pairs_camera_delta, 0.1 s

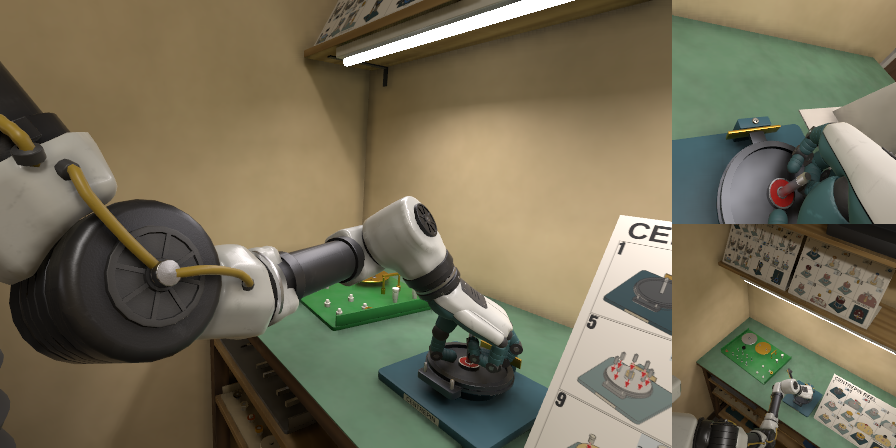R 185 197 517, -1 95 33, 98 7 -18, 23, tips 16 21 107, 17 73 107, 6 44 73, -10 42 62, -21 39 59. Base. Camera 323, 4 -98 -19

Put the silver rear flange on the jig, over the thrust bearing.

position x=+0 y=+0 z=+0 grip=-1 thumb thumb_x=+0 thumb_y=+0 thumb_z=+0 index index_x=+0 index_y=-1 index_z=+0 middle middle_x=+0 middle_y=+0 middle_z=+0 ring ring_x=+0 ring_y=+0 ring_z=+3 little little_x=+0 little_y=+0 little_z=+0 | base forward=+0 left=+0 turn_left=+0.0
